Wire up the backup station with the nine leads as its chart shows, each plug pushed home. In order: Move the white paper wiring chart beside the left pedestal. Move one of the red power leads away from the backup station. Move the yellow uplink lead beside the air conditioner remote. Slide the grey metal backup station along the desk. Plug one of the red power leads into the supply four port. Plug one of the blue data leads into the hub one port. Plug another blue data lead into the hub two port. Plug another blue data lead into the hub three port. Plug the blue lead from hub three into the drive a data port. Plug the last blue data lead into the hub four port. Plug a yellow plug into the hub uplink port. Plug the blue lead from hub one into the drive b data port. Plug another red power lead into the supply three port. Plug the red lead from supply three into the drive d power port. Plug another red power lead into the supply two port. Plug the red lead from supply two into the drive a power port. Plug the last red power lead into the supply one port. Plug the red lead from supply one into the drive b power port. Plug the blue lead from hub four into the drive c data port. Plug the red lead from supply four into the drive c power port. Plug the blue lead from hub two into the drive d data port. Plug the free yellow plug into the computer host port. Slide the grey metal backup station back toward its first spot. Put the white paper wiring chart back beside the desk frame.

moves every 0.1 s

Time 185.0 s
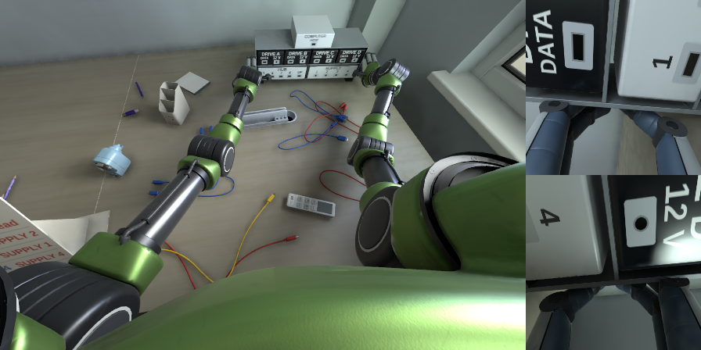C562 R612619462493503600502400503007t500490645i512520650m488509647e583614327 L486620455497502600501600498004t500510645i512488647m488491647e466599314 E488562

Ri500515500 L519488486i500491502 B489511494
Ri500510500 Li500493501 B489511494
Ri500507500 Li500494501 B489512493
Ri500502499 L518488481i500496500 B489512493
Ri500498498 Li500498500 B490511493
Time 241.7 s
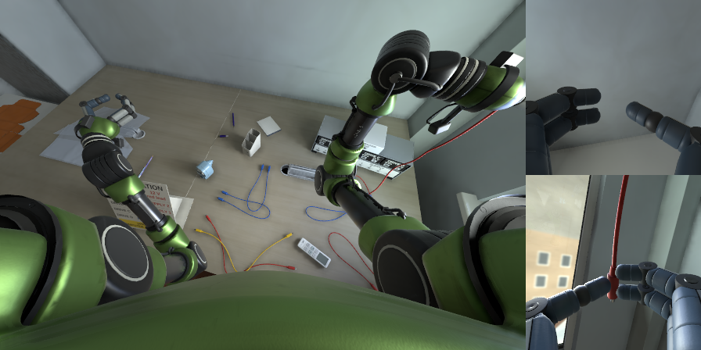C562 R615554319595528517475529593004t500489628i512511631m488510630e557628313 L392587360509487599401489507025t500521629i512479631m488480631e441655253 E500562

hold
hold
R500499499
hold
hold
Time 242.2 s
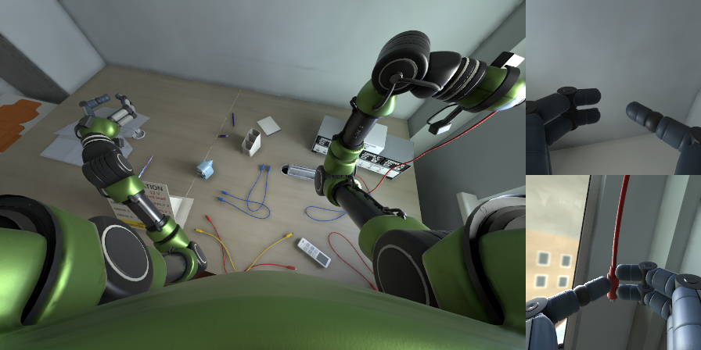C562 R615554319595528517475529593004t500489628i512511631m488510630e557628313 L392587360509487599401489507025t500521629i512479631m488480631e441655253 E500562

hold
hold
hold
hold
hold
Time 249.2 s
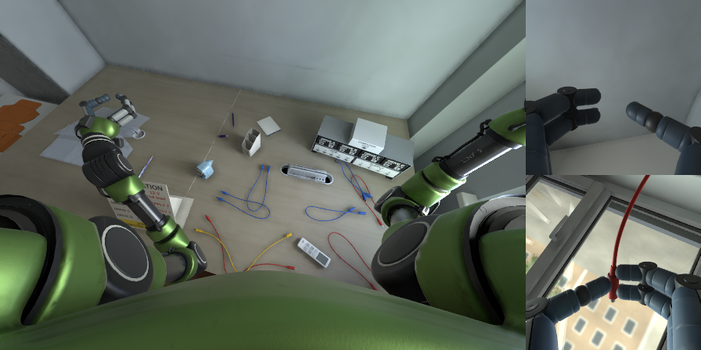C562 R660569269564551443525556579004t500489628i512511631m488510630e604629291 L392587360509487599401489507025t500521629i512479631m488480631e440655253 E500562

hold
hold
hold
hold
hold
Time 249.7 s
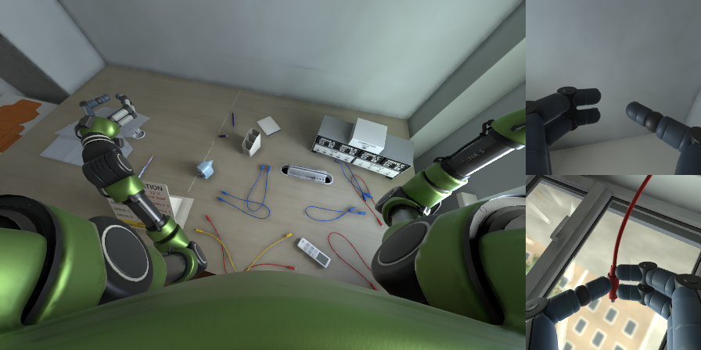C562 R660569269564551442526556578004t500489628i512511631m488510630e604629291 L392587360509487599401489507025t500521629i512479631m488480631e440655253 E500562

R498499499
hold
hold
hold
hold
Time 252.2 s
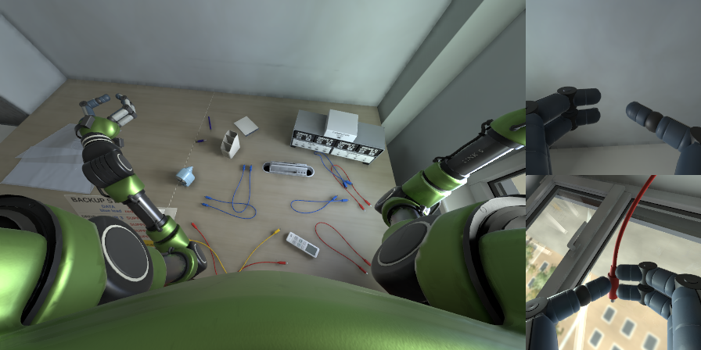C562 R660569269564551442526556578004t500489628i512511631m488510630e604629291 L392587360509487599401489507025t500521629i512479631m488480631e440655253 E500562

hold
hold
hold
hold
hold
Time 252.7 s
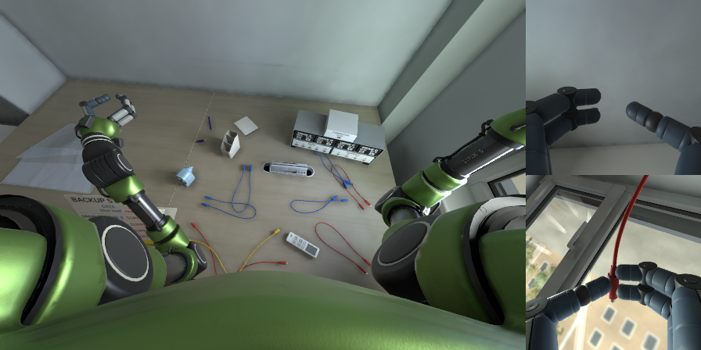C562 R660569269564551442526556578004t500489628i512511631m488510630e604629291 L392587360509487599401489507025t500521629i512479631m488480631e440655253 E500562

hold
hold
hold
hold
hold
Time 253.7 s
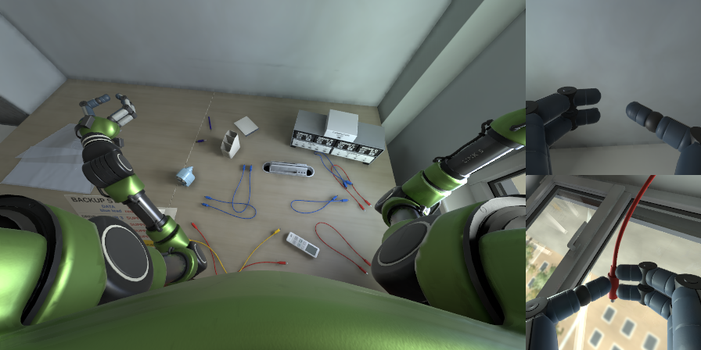C562 R660569269564551442526556578004t500489628i512511631m488510630e604629291 L392587360509487599401489507025t500521629i512479631m488480631e440655253 E500562

hold
hold
hold
hold
hold
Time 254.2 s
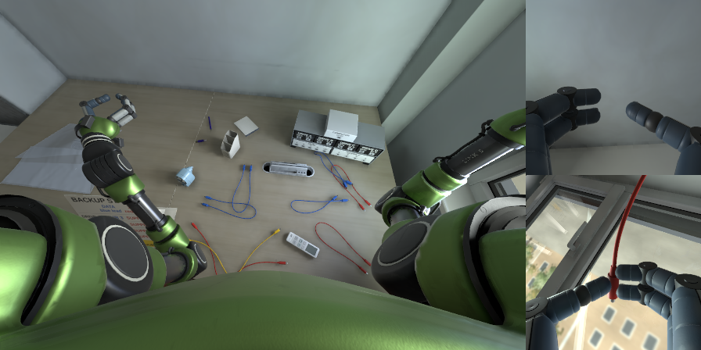C562 R660569269564551442526556578004t500489628i512511631m488510630e604629291 L392587360509487599401489507025t500521629i512479631m488480631e440655253 E500562

hold
hold
hold
hold
hold
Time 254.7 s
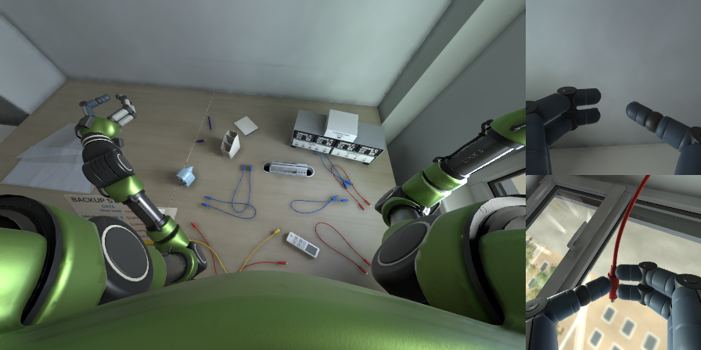C562 R660569269564551442526556578004t500489628i512511631m488510630e604629291 L392587360509487599401489507025t500521629i512479631m488480631e440655253 E500562

hold
hold
hold
hold
hold
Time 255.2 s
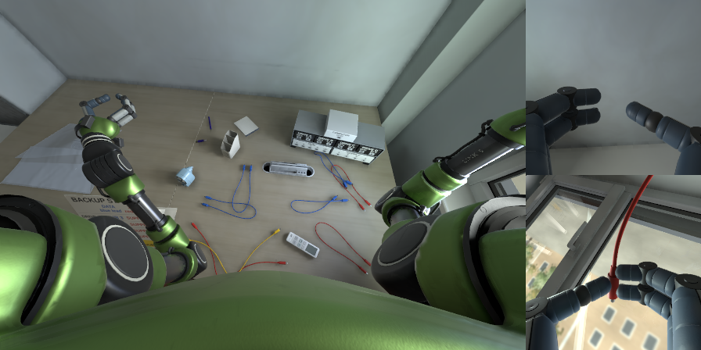C562 R660569269564551442526556578004t500489628i512511631m488510630e604629291 L392587360509487599401489507025t500521629i512479631m488480631e440655253 E500562

hold
hold
hold
hold
hold
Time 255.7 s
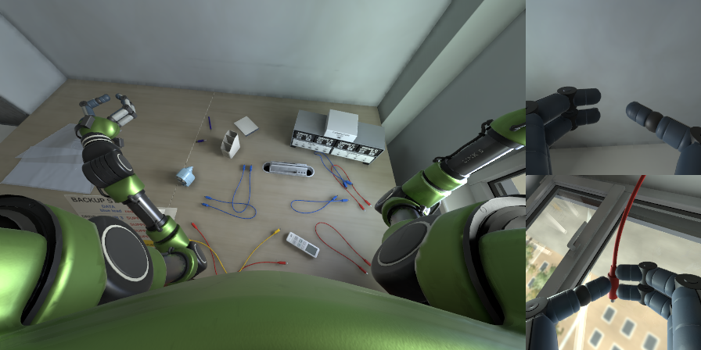C562 R660569269564551442526556578004t500489628i512511631m488510630e604629291 L392587360509487599401489507025t500521629i512479631m488480631e440655253 E500562

hold
hold
hold
hold
hold
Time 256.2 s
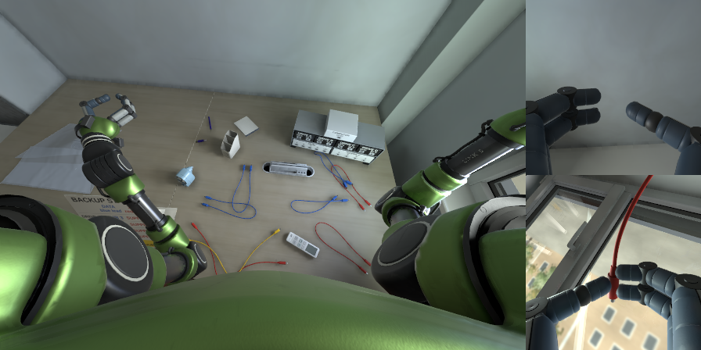C562 R660569269564551442526556578004t500489628i512511631m488510630e604629291 L392587360509487599401489507025t500521629i512479631m488480631e440655253 E500562

hold
hold
hold
hold
hold
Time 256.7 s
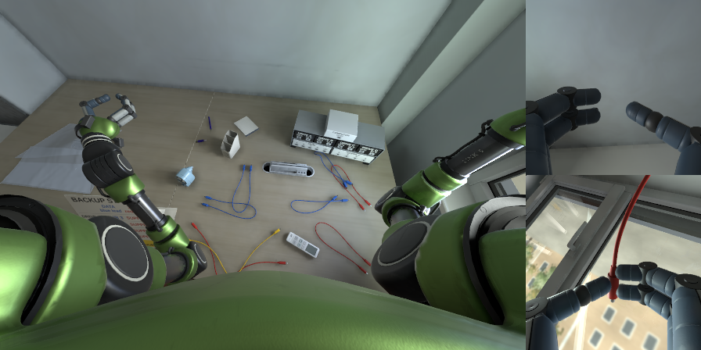C562 R660569269564551442526556578004t500489628i512511631m488510630e604629291 L392587360509487599401489507025t500521629i512479631m488480631e440655253 E500562

hold
hold
hold
hold
hold
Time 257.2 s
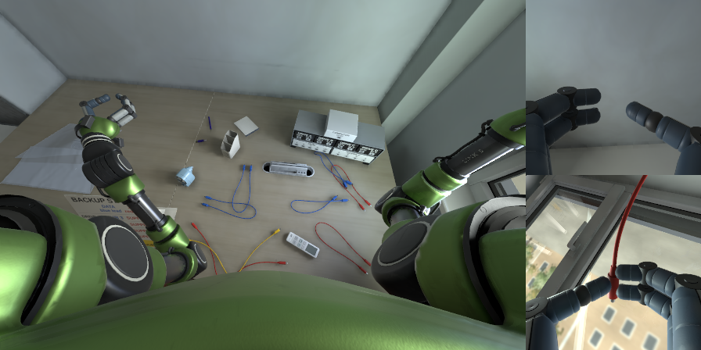C562 R660569269564551442526556578004t500489628i512511631m488510630e604629291 L392587360509487599401489507025t500521629i512479631m488480631e440655253 E500562

hold
hold
hold
hold
R498513500
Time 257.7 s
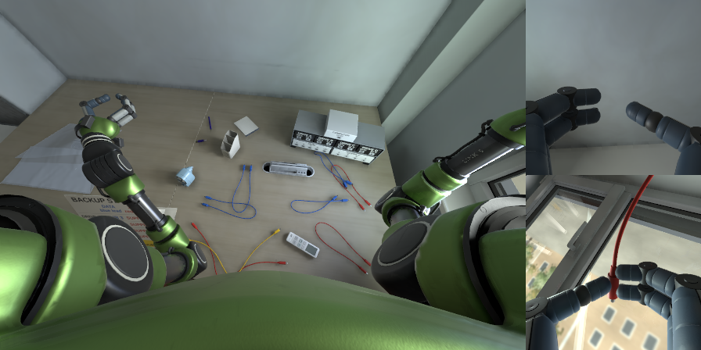C562 R660569269564551442526556578004t500489628i512511631m488510630e604629291 L392587360509487599401489507025t500521629i512479631m488480631e440655253 E500562

R497527504498499501500
R496542511495496504500
R494550520492494508500
R492556531488491512500
R490558540486489514500
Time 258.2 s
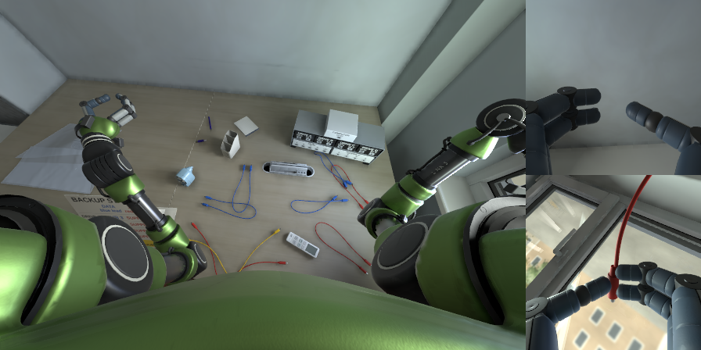C562 R658587276564551442516565574004t500489628i512511631m488510630e592640285 L392587360509487599401489507025t500521629i512479631m488480631e440655253 E500562

R489558546486485515500
R488557549488482515500t500510494i500490495m500491495
R487556550493477515500t500512493i500489494m500490494
R487555550498474515500t500513491i500488493m500488493
R487553551503472515500
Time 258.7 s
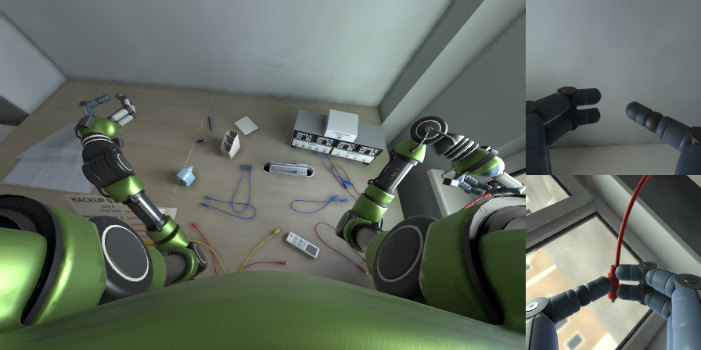C562 R653613298568556453479576561003t500490627i512511631m488510630e576648278 L392587360509487599401489507025t500521629i512479631m488480631e440655253 E500562

R487552552506472516500
R487552552507473518500t500512492
R487552553507475519500
R488552554506477520500
R488551555506479520500
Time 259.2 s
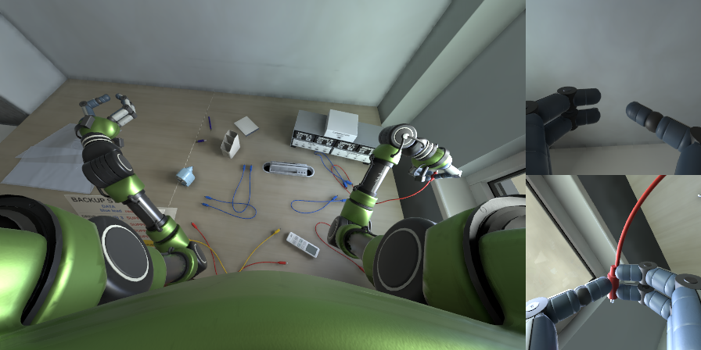C562 R647638324562577485437560549003t500490627i512511631m488510630e570650274 L392587360509487599401489507025t500521629i512479631m488480631e441655253 E500562

R489550555506482521500
R489550555506484522500
R489551556505485524500
R490550556504487525500
R491549555503489525500
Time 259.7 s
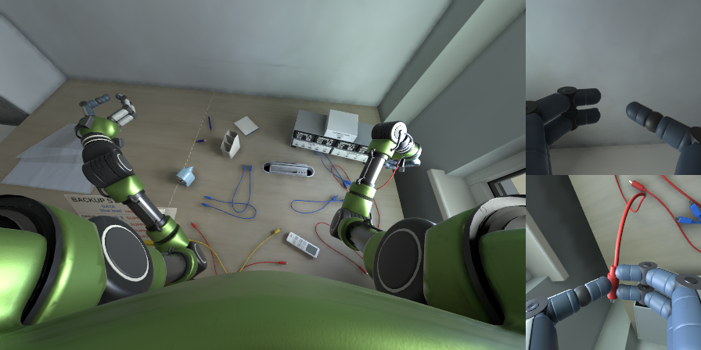C562 R641662350533594503411530533003t500490627i512511631m488510630e573647282 L392587360509487599401489507025t500521629i512479631m488480631e441655253 E500562

R492548552502491525500
R493548543501494521500
R495548532501496517500
R497550519501498510500
R499552509501499505500
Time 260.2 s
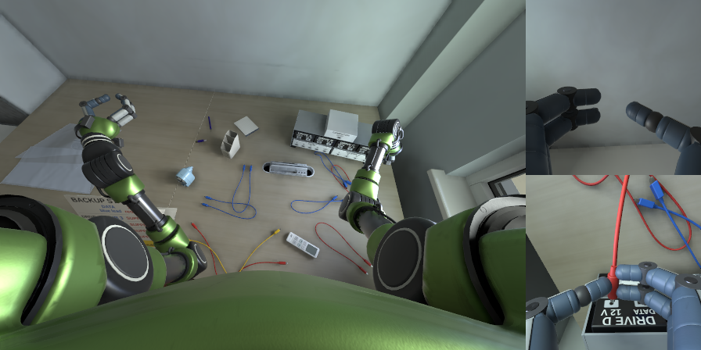C562 R637686368503600504403502524003t500490627i512511631m488510630e579640293 L392587360509487599401489507025t500521629i512479631m488480631e440655253 E500562

R500552502
R501549500
R500543499
R500535499
R500522498
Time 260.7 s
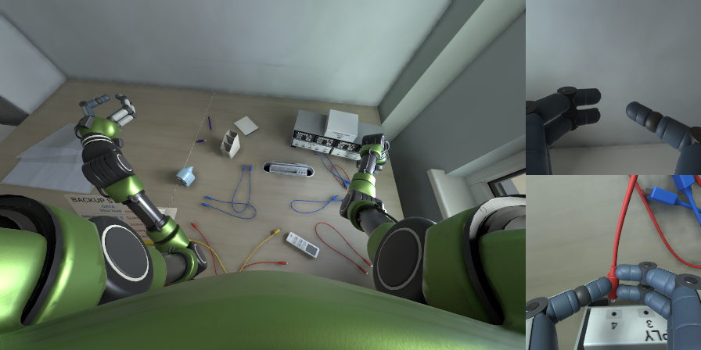C562 R636706369501600504403500524003t500490627i512511631m488510630e580639294 L392587360509487599401489507025t500521629i512479631m488480631e441655253 E500562

hold
Rt500509495i500490495m500491495
R499499499t500508496i500491495m500492496
hold
hold
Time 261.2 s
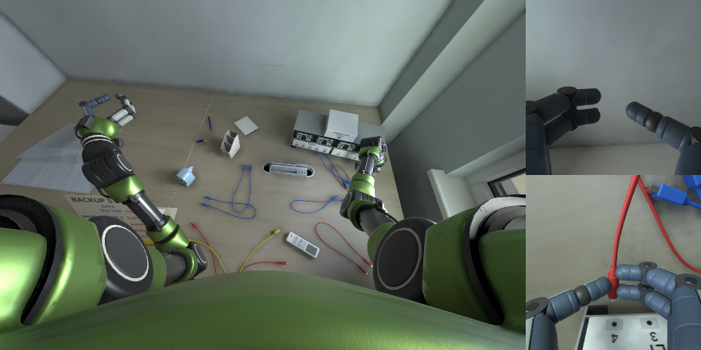C562 R636710369502600505403501524004t500490627i512511631m488510631e580639294 L392587360509487599401489507025t500521629i512479631m488480631e441655253 E500562

hold
R501499499
R501499500
hold
hold
R500499499
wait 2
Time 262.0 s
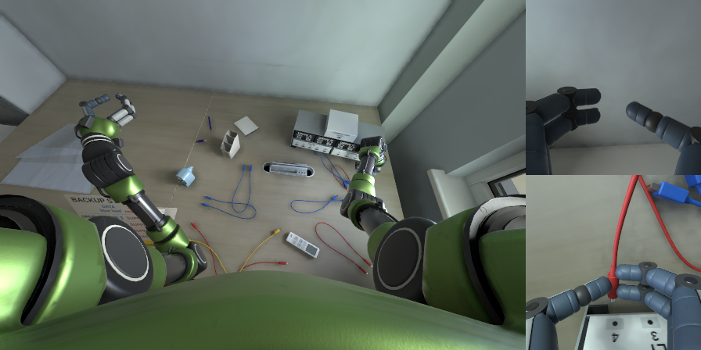C562 R637710369502600505403501524004t500490628i512511631m488510631e580639294 L392587360509487599401489507025t500521629i512479631m488480631e441655253 E500562

R503499506502495499500
R505499513504492499500
R505499512504492499500
hold
R501499501
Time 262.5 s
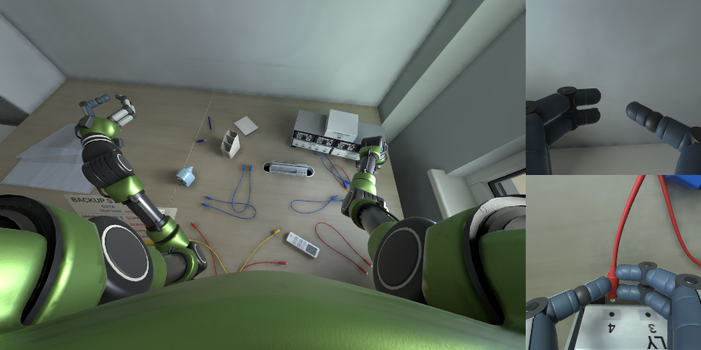C562 R638710373502600509401501516004t500490628i512511631m488510631e581638295 L392587360509487599401489507025t500521629i512479631m488480631e440655253 E500562

hold
hold
R502501505
R503503510
R504502513
R503501511
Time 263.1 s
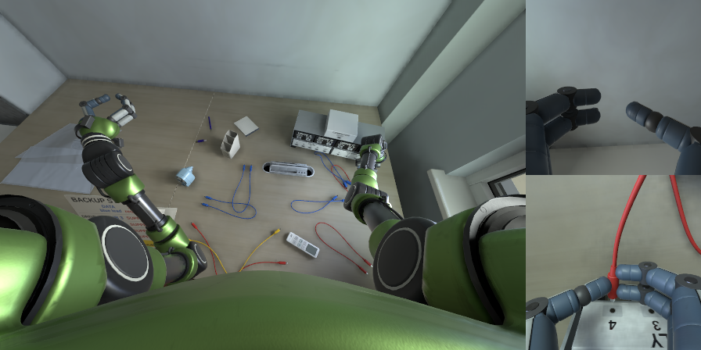C562 R639711376502600509401501516004t500490628i512511631m488510631e583635299 L392587360509487599401489507025t500521629i512479631m488480631e441655253 E500562

R503499510
R502499508
R501499506
R501499505
R501499504
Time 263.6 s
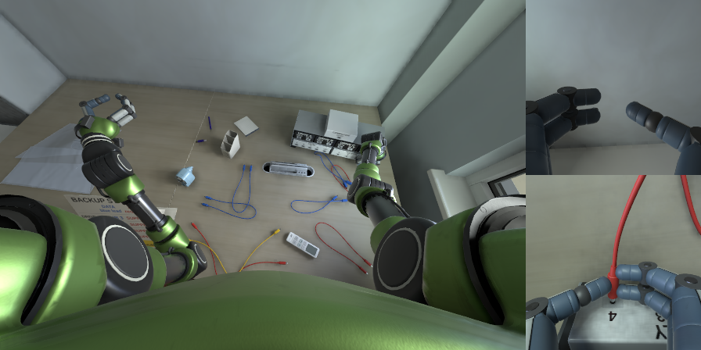C562 R640712380502600509401501516004t500490628i512511631m488510631e585631303 L392587360509487599401489507025t500521629i512479631m488480631e441655253 E500562

R502498505
R502498505
R502498505t500510494i500490494m500490494
R502498506t500511493i500489494m500489494
R502498507502500499500t500513492i500487493m500488493
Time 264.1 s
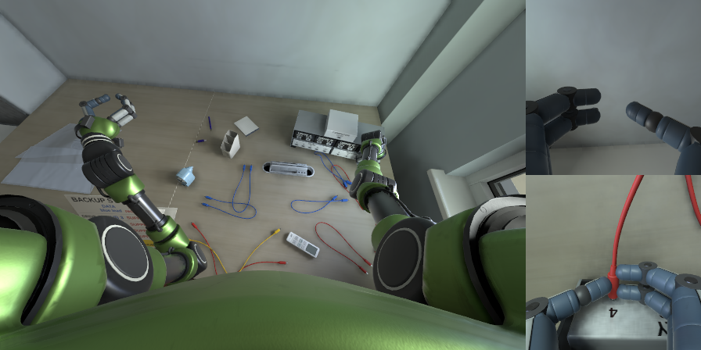C562 R641712382502600509401501516003t500490627i512511631m488510631e586628307 L392587360509487599401489507025t500521629i512479631m488480631e441655253 E500562

R502498508503500499500t500512492
R503498509504500499500
R503497510i500487492
R503498509
hold
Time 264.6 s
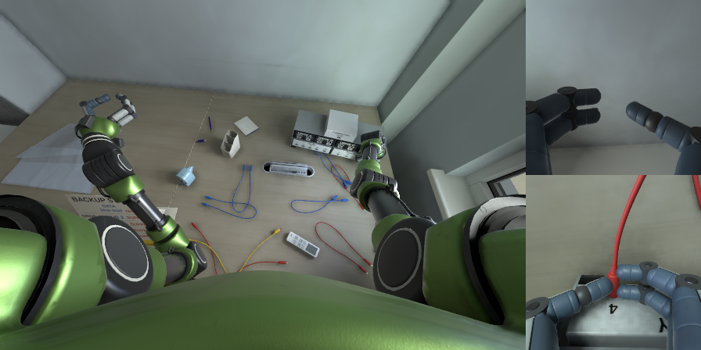C562 R642712384503599511401501516003t500491626i512511631m488510631e587627308 L392587361509487599401489507025t500521629i512479631m488480631e441655254 E500562

hold
hold
R502498505
R501498501
R500498498
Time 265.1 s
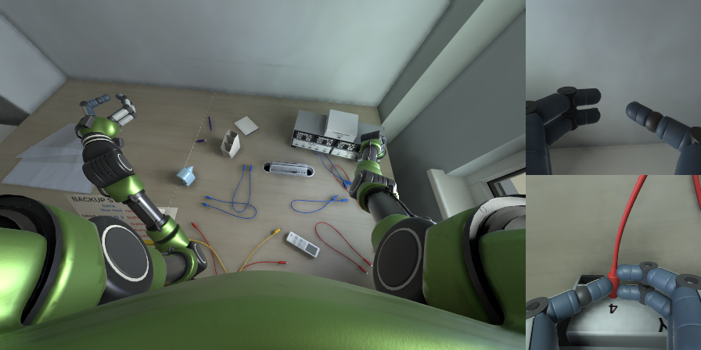C562 R642712383503599512401501516003t500491626i512511631m488510631e586628307 L392587361509487599401489507025t500521629i512479631m488480631e441655254 E500562

R499498495
R498498495
hold
Rt500510494i500488493m500489493
Rt500511493i500487493m500488493
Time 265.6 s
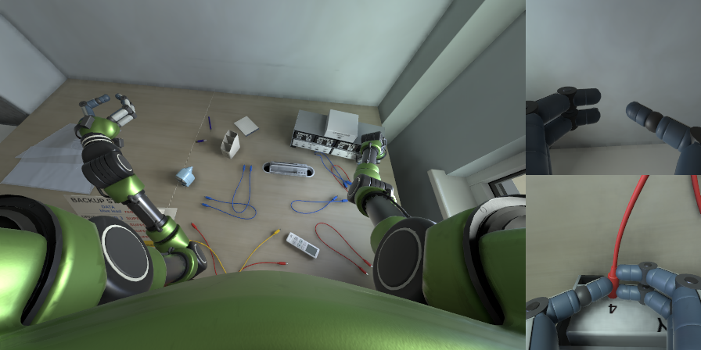C562 R641711382503599513401501516003t500491627i512511631m488509631e585631303 L392587360509487599401489507025t500521629i512479631m488480631e440655252 E500562

hold
R499498498
hold
hold
hold
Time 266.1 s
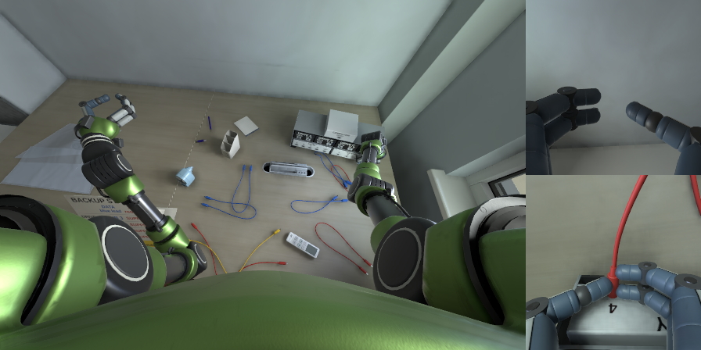C562 R641711382503599512401501516002t500490627i512510631m488509631e585630304 L392587360509487599401489507025t500521629i512479631m488480631e440655252 E500562

L499513498493499495500
Rt500508495i500491494m500492494 L500528498486499490500
R498496492t500499499i500499497m500500497 L504543498478499486500
R497492486t500492502i500507499m500508499 L510553500473499485500
R496485480t500490503i500508500m500509500 L518560502469501486500
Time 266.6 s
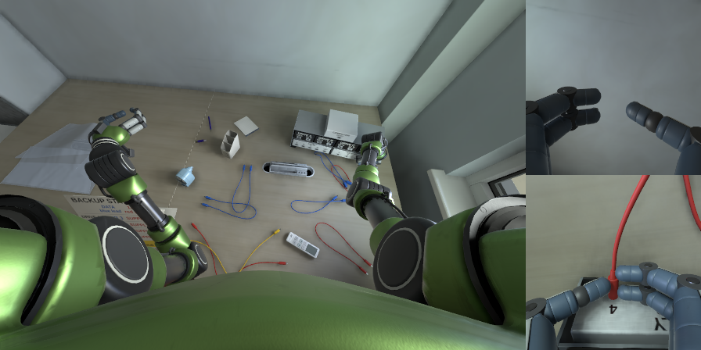C562 R641710379503599512401501516009t500487627i512513629m488513630e584633301 L394604360507514599401508506025t500521629i512479631m488480631e441655252 E500562

R495476479m500509501 L526563504468503488500
R495464481m500504501 L534562507468506491500
R495452484m500501500 L540560510468508494500
R496441489501500499500 L545557511470510497500
R496435493503499498500 L549554512471512499500
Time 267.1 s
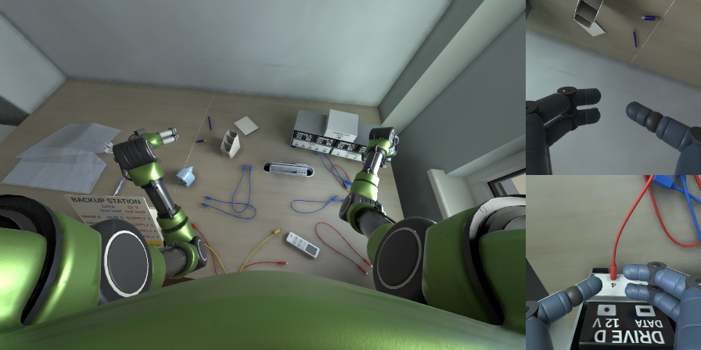C562 R639693373504599513401502516021t500480630i512518630m488519631e580641292 L409630364519553583403522508025t500521629i512479631m488480631e441655258 E500562

R494431497509497495500 L553551512473514500500
R491430498516495492500 L555549512474515502500
R488429496523494490500 L557547511475515503500
R485428493529492490500 L558546511477515504500
R483427490532491491500 L559545511478515505500
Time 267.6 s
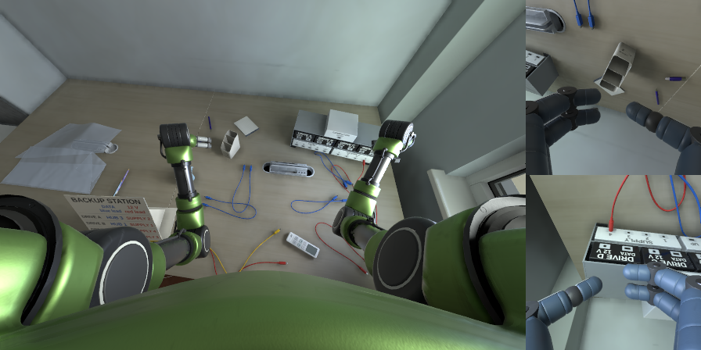C562 R634658372514589544401511509021t500480630i512518630m488519631e574647281 L438656370532583546405525521025t500521629i512479631m488480631e443653268 E500562

R482428488534490493500 L560546511479515506500
R481428488535490495500 L559546510480513506500
R479429488536490497500 L558548510482510507500
R478429489536490498500 L555551510483506507500
R476429490536490500500 L551554510485503508500
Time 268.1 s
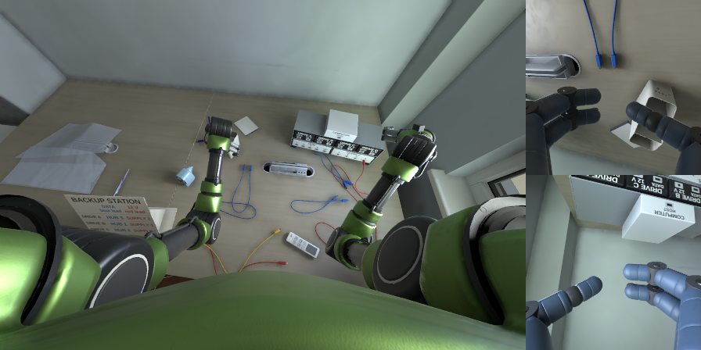C562 R625626368509552585401514501021t500480630i512518630m488519631e568653265 L464678375528595514407523529025t500521629i512479631m488480631e451649280 E500562

R475430491536490501500 L541556510487497508500
R474431491536490502500 L530556510490491508500
R473435491534491502500 L515551509493487508500
R473439490532491503500 L504543507496486507500
R475447490528492503500 L499527504499490504500
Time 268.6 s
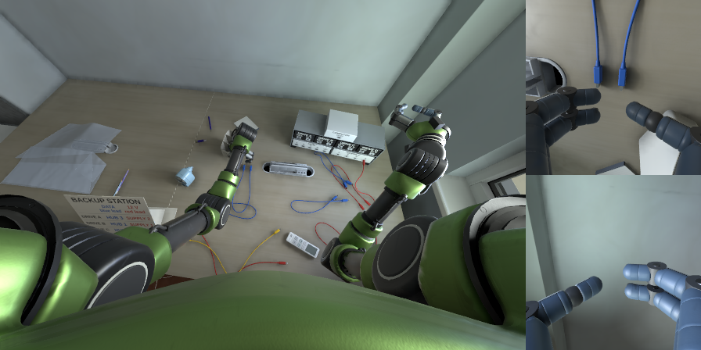C562 R613595364494504600401512494021t500480630i512518630m488519631e563655257 L473702379515599503402515512025t500521629i512479631m488480631e458643291 E500562

R479457491523493503500
R487472494515496502500 L499502499501498500500
L499499499
R498496498503499500500
hold
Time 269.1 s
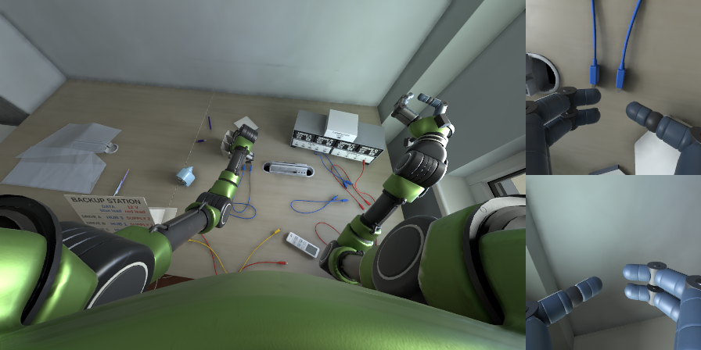C562 R609586362489487599401511491021t500480630i512518630m488519631e562655255 L473703379514599504401514509025t500521629i512479631m488480631e459642292 E500562

hold
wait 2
R498499499
L499499500
hold
hold
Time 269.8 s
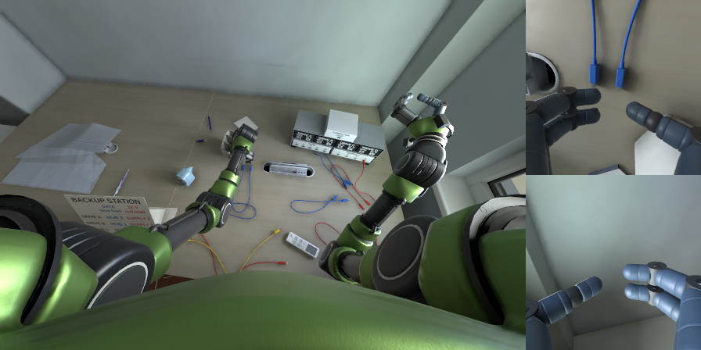C562 R609586362489486598401511491021t500480630i512518630m488519631e562655254 L473703380514599504401514509025t500521629i512479631m488480631e459642292 E500562

R499499499
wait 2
L499511499
L499521499
L499528498
L499526499500501500500
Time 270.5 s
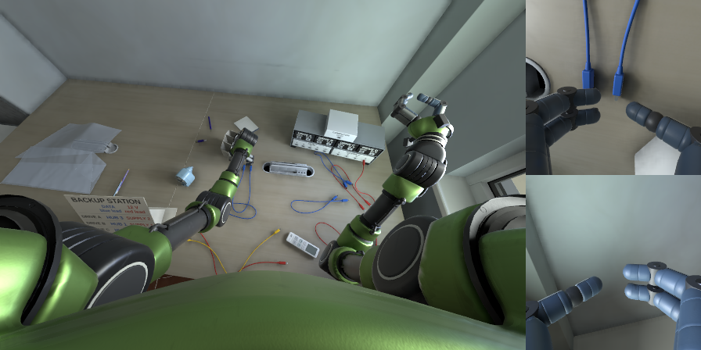C562 R609586362489486598401511491021t500480630i512518630m488519631e562655254 L473711379514599504401514509025t500521629i512479631m488480631e459642293 E500562

L499523499
L499518499500500500500
L499513499
L500510499
L500506499
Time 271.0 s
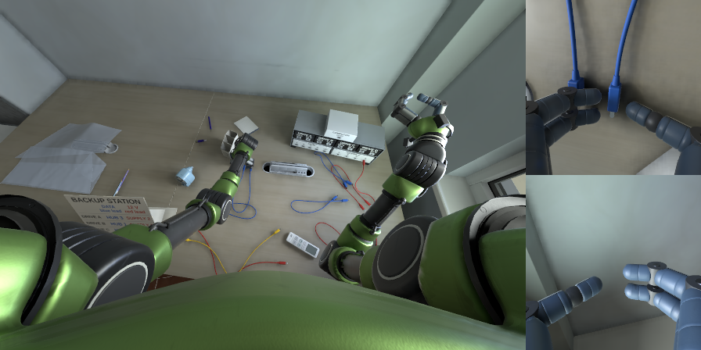C562 R609586362489486598401511491021t500480630i512518630m488519631e562655255 L473718380514599504401514509024t500521629i512480630m488480631e460640295 E500562

hold
hold
hold
hold
L499501498t500495501i500504501m500506500
L499500498
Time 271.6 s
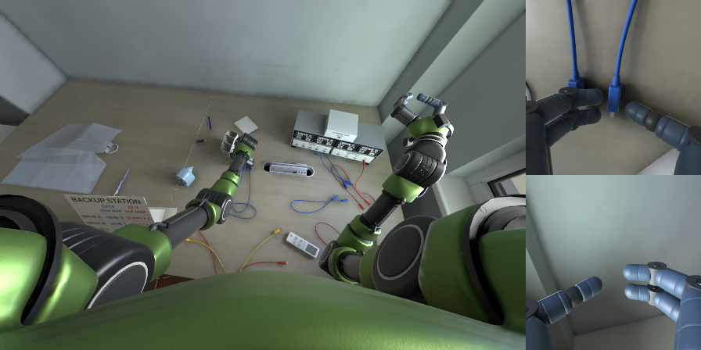C562 R609586363489486598401511491021t500480630i512518630m488519631e562655255 L473718380515599504401515509023t500520629i512481630m488481631e459640295 E500562

Lt500495500
Lt500494499i500505500m500506499
Lt500494499i500505500m500506499
Lt500495500i500505500m500505500
Lt500495500i500505500m500505500
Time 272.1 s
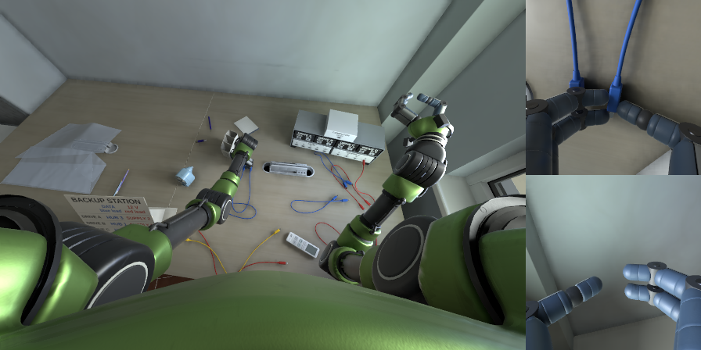C562 R609586362489486598401511491021t500480630i512518630m488519631e562655255 L473718380515599504401514509007t500512630i512487631m488489631e459640295 E500562

Lt500499499i500500499m500500499
Lt500497497i500502498m500502498
Lt500495495i500504497m500503497
Lm500504498
R496498500499498501500t500498500i500502500m500502500 L500498498t500495497
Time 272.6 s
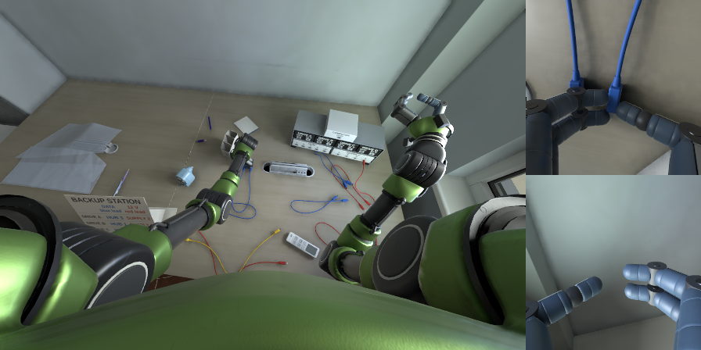C562 R609586362489486598401511491021t500480630i512518630m488519631e562655255 L473718380515599504401514509005t500511628i512487630m488490630e459640295 E500562

R488493503498493506500 L500492499t500496498
R477488507497486511500i500502500 L500481499
R464486509495479515500 L499467500502500499500
R452487509493473516500 L499455499504500496500
R443489505491468514500 L499447497508499490500
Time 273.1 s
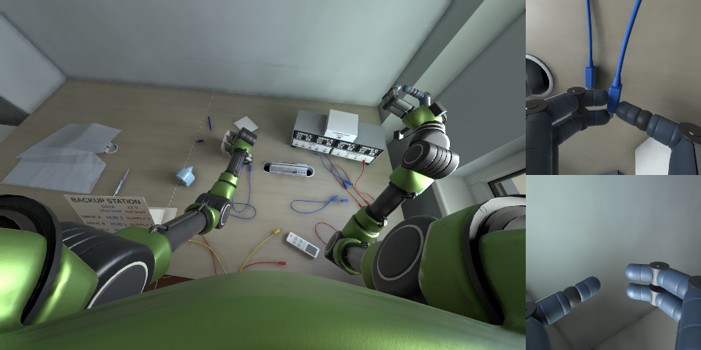C562 R594582366465489593407490464025t500478630i512520631m488520631e566654262 L473705379517598507402517509005t500511628i512488630m488490630e458643291 E500562

R436492501490465512500 L498443494512499484500
R434496497490463511500 L498439492517499477500
R433499494490462510500 L497434490521499473500
R436500490491461510500 L497428489522501470500
R439501488493461510500 L498425488522502469500
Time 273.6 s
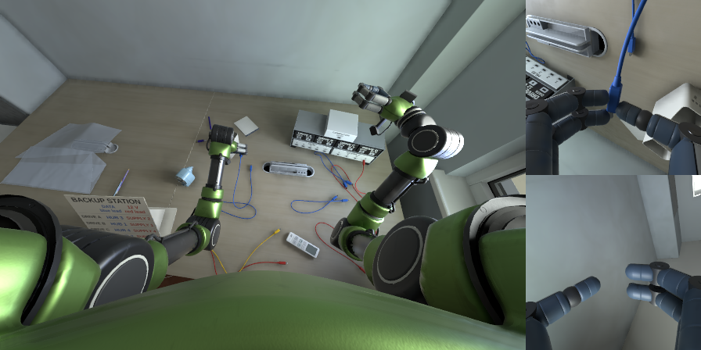C562 R564581364421491561444469423025t500478630i512520631m488521631e572651272 L473676377551579534414547518005t500511628i512488630m488490630e450651275 E500562

R442501487494462511500 L499423488521504470500
R445500488494462513500 L499423487521504471500
R447498488493462514500 L500423485520506472500
R449496489493463515500 L500424482519507473500
R450494490492464515500 L501425479519508474500
